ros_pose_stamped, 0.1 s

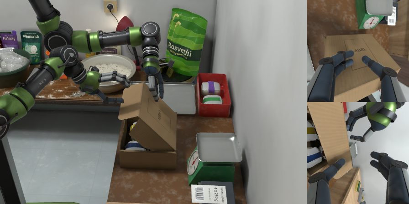R 430 33 296, 95 -6 -31, 31 -2 95, 60, tips 0 -39 145, 12 38 147, -12 38 147. L 555 90 235, 17 -39 -91, -25 -91 34, 19, tips 0 18 145, 12 -18 146, -12 -17 146. Base. Camera 517 -1112 1098, 2 80 -60, 100 -2 0
right_pose: {position: {x: 0.4302, y: 0.0327, z: 0.2958}, orientation: {x: 0.589, y: 0.554, z: 0.403, w: 0.428}}
right_gripper: {position: 0.0599}
right_thumb: {thumb_x: 0.0000, thumb_y: -0.0392, thumb_z: 0.1454}
right_index: {index_x: 0.0115, index_y: 0.0381, index_z: 0.1467}
right_middle: {middle_x: -0.0115, middle_y: 0.0375, middle_z: 0.1468}
left_pose: {position: {x: 0.5545, y: 0.0895, z: 0.2350}, orientation: {x: 0.970, y: -0.106, z: 0.109, w: 0.187}}
left_gripper: {position: 0.0187}
left_thumb: {thumb_x: 0.0000, thumb_y: 0.0183, thumb_z: 0.1454}
left_index: {index_x: 0.0115, index_y: -0.0177, index_z: 0.1462}
left_middle: {middle_x: -0.0115, middle_y: -0.0173, middle_z: 0.1464}
base: {forward: 0.0000, left: 0.0000, turn_left: 0.000}

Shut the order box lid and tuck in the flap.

right_pose: {position: {x: 0.4303, y: 0.0321, z: 0.2682}, orientation: {x: 0.589, y: 0.555, z: 0.403, w: 0.428}}
right_gripper: {position: 0.0605}
right_thumb: {thumb_x: 0.0000, thumb_y: -0.0399, thumb_z: 0.1452}
right_index: {index_x: 0.0115, index_y: 0.0386, index_z: 0.1468}
right_middle: {middle_x: -0.0115, middle_y: 0.0376, middle_z: 0.1468}
left_pose: {position: {x: 0.5416, y: 0.0901, z: 0.2252}, orientation: {x: 0.971, y: -0.106, z: 0.109, w: 0.187}}
left_gripper: {position: 0.0104}
left_thumb: {thumb_x: 0.0000, thumb_y: 0.0140, thumb_z: 0.1453}
left_index: {index_x: 0.0115, index_y: -0.0141, index_z: 0.1462}
left_middle: {middle_x: -0.0115, middle_y: -0.0123, middle_z: 0.1464}
base: {forward: 0.0000, left: 0.0001, turn_left: 0.000}
